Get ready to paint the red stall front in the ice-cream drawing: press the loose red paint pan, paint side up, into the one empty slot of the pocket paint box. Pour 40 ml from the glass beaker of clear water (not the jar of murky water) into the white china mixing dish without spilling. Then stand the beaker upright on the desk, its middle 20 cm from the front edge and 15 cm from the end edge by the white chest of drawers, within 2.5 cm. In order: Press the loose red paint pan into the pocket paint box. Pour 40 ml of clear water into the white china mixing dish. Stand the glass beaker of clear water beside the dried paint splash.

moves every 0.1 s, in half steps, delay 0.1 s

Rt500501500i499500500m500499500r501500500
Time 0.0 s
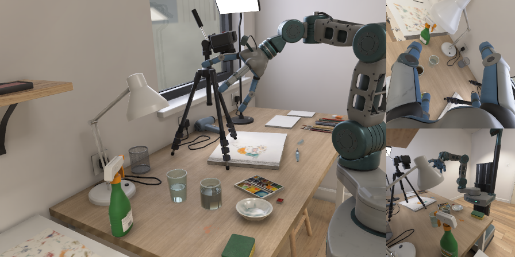C517 R525550518420560503513512598160t500407658i593500658m500593658r407500658e620519468

R503506498499502498500t500512500i488500500m500488500r512500500
R509518492499502494500
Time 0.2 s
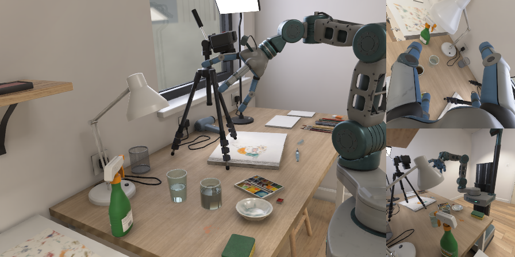C517 R525550517420560503513512598160t500408658i592500658m500592658r408500658e620519468

R519538485499506487500t500511499i489500499m500489499r511500499
R528558480500508479500t500510499i490500499m500490499r510500499
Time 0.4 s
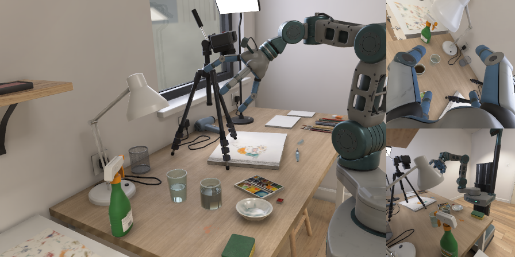C517 R526553517422563504514512598146t500418658i583500658m500583658r417500658e620519467

R535572473499510473500t500511500i489500500m500489500r511500500
R542582472498512471500t500513500i488500500m500488500r512500500
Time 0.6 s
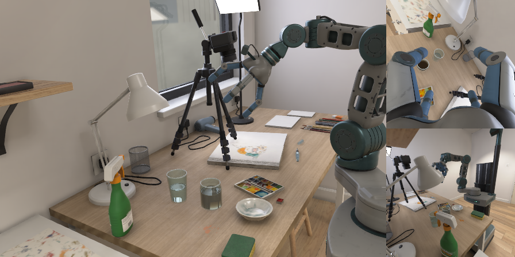C517 R530560514428569506519511598135t500424657i578500657m500578657r422500657e622520463

R542586469497514470500t500513500i488500500m500488500r512500500
R542586469496514468500t500512500i488500500m500488500r512500500
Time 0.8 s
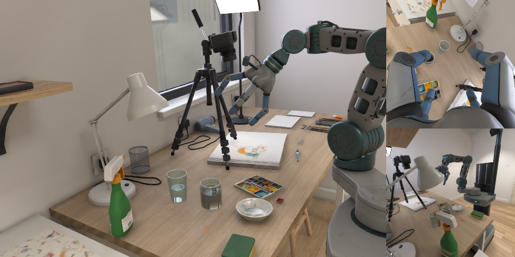C517 R535569511435576509524510597120t500432657i571500658m500571658r429500658e623522458

R542586469496514468500t500512500i488500500m500488500r512500500
R542588469494514469500t500512500i488500500m500488500r512500500
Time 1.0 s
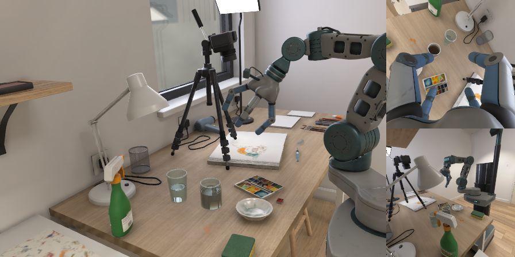C517 R539578508445583510530508595106t500439657i564500658m500564658r436500658e624524454

R542588469492514470500t500512500i488500500m500488500r512500500
R543586471491512468500t500512500i488500500m500488500r512500500
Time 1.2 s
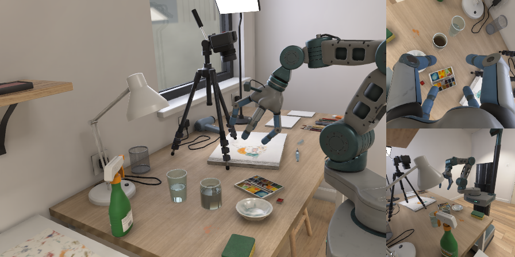C517 R544588505454588511536507593091t500447657i557500658m500557658r443500658e625526450

R536574475493510472500t500512500i488500500m500488500r512500500
R528556480495508480500t500512500i488500500m500488500r512500500
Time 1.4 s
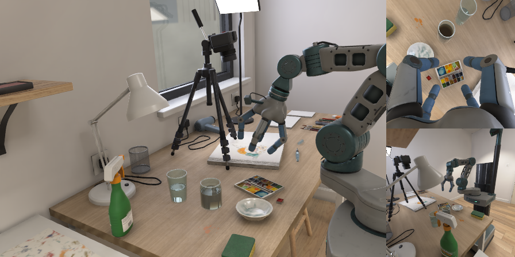C517 R550598502467594510541505591074t500456657i548500658m500548658r452500658e625527449

R522544486496508484500t500512500i488500500m500488500r512500500e503500510
R520540486495508487500t500512500i487500500m500487500r513500500e518492536
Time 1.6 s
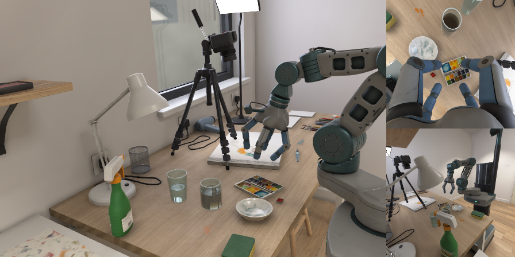C517 R552602500471595509543504590063t500461657i543500658m500543658r457500658e625528448

R519544485494506485500t500512500i487500500m500487500r513500500e531480572
R527554483494508481500t500505500i487500500m500487500r513500500e523470590
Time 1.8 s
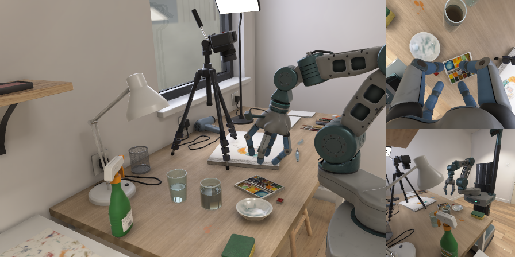C517 R554608498477597508546504589044t500471658i534500658m500534658r466500658e628526456

R532562480493510479500t500505500i494500500m500494500r506500500e499468581
R532570475493510479500t500503500i494500500m500494500r506500500e475472562
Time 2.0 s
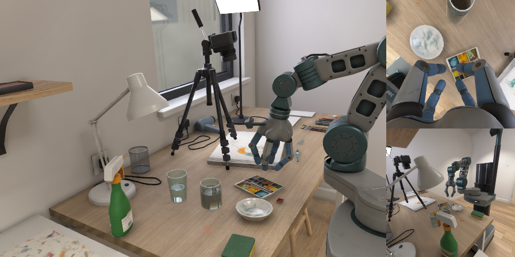C517 R557613497483598506549503587036t500473658i528500658m500528658r472500658e629524461

R534572474490510478500t500503499i497500498m500497498r504500498e458478547
R529560479492508482500t500501500i498500500m500498500r502500500e457486533
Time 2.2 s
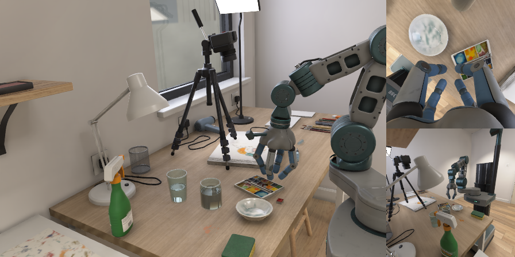C517 R561620494492600504552501585032t500475658i526500658m500526658r474500658e626521468

R520542486493506488500t500502499i497500499m500497499r503500499e467492523
R511522491t500505498i493500497m500493497r507500497e482498513
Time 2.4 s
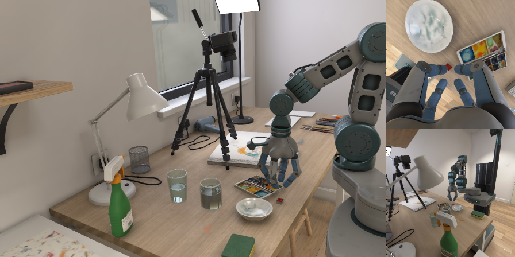C517 R564627492499600501555500583030t500476657i525500657m500525657r476500657e620519473

Rt500500501i499500500m500499500r501500500e494500506
R502500499499500498500t500501500i499500500m500499500r502500500
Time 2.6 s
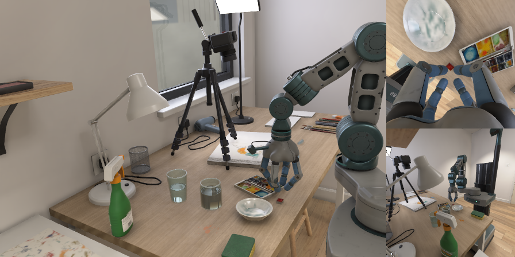C517 R565628492500600500556500583024t500479656i521500656m500521656r479500656e619519473

Rt500497501i503500502m500503502r497500502
Rt500499500
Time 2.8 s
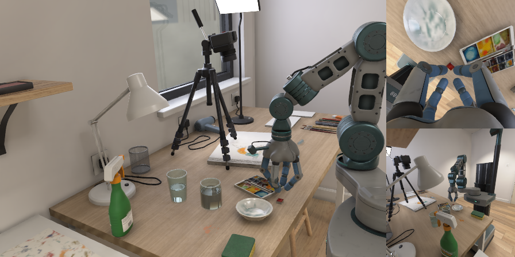C517 R565628492500600500556500583025t500478657i522500656m500522656r478500656e619519473

Rm500501501
hold
R498504501
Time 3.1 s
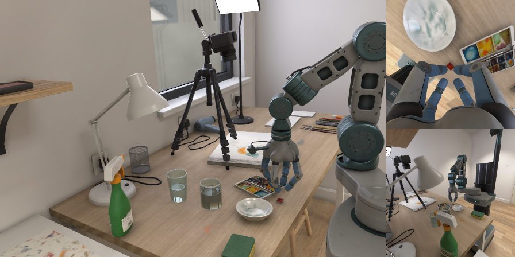C517 R565628492500600500556500583028t500477657i523500657m500523657r477500657e619519473

R499520498
R499536498
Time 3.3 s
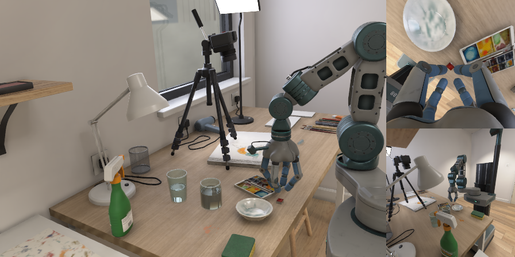C517 R565628492500600500556500583028t500477657i523500657m500523658r477500657e618519473

R500544500501500502500
R500544500
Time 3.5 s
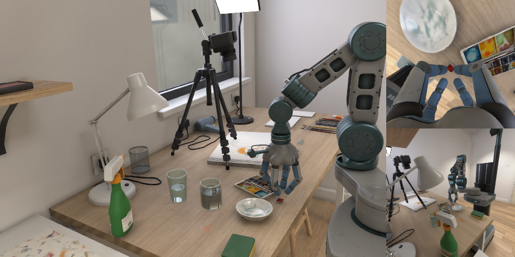C517 R565632491501600500556500583028t500477657i524500657m500523658r477500657e615519474

R502536499e478508517
R500526500
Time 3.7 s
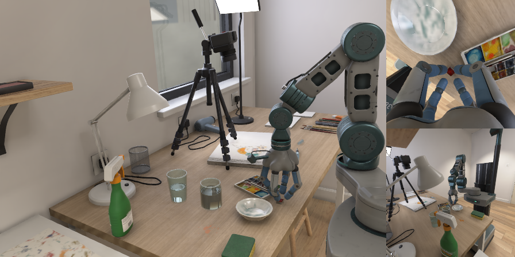C517 R565637491500600500556500583028t500477657i524500657m500523658r477500657e611519476

R500518500
R497512499
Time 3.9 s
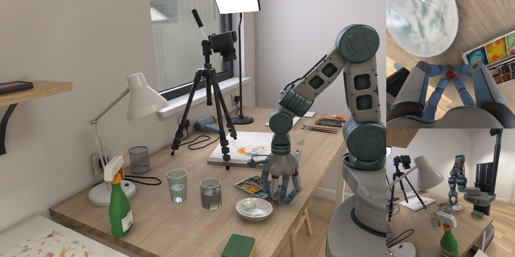C517 R565640491500600500556500583028t500477657i524500657m500523658r477500657e609520478

hold
hold
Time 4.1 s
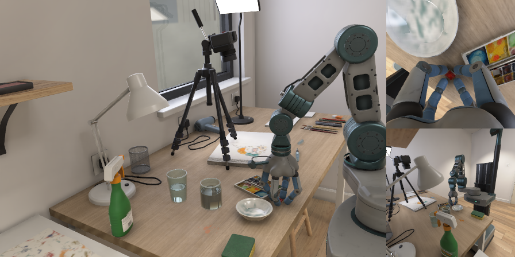C517 R565640491500600501556500583028t500477657i523500657m500523657r477500657e609520478

R499504498
R499502498t500504500i496500500m500495500r504500500
hold
Rt500504500i495500500r504500500
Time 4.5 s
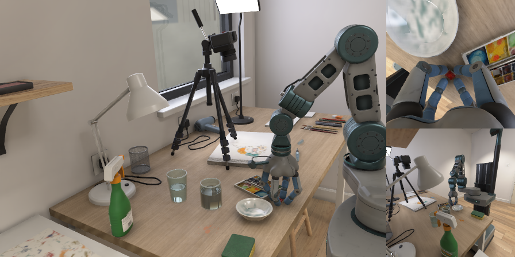C517 R565640491500600501556500583027t500477657i523500657m500523657r477500657e609520478

R500502500t500500499i498500499m500498499
Rt500500499i498500499m500498499
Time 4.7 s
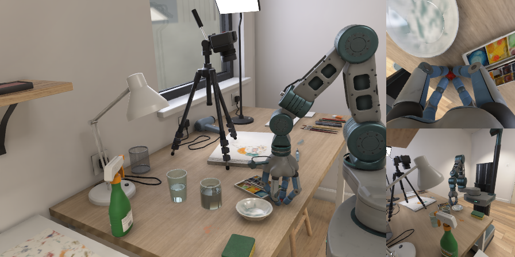C517 R565640491500600501556500583020t500480657i520500657m500520657r480500657e609520478

Rt500501500r501500499
hold
